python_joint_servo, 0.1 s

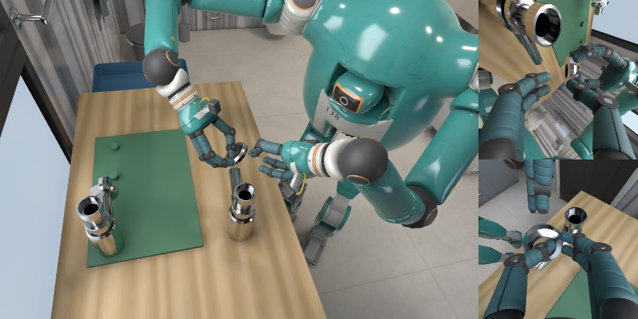R joints 80 85 -62 107 -45 56 -155, 471 -172 969, 1 75 -67, 100 -1 0, 6, tips 0 -11 145, 12 11 146, -12 11 146. L joints 68 9 -13 101 -111 100 -8, 447 -105 989, -10 -76 -64, 29 -64 71, 24, tips 0 21 146, 12 -20 147, -12 -20 147. Torso joints 433. Base. Camera 853 57 1508, -56 -30 -77, -55 83 7
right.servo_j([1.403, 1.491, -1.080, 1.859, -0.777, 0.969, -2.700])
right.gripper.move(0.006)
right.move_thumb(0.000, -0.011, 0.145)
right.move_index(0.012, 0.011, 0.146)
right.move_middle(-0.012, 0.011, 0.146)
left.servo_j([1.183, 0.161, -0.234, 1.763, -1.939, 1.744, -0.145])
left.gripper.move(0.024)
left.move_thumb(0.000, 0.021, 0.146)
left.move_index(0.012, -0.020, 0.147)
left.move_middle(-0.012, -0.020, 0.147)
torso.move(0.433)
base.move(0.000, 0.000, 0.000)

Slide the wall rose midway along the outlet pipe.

right.gripper.move(0.000)
right.move_thumb(0.000, 0.001, 0.139)
right.move_index(0.012, 0.000, 0.141)
right.move_middle(-0.012, 0.001, 0.142)
left.servo_j([1.226, 0.182, -0.271, 1.725, -1.909, 1.686, -0.146])
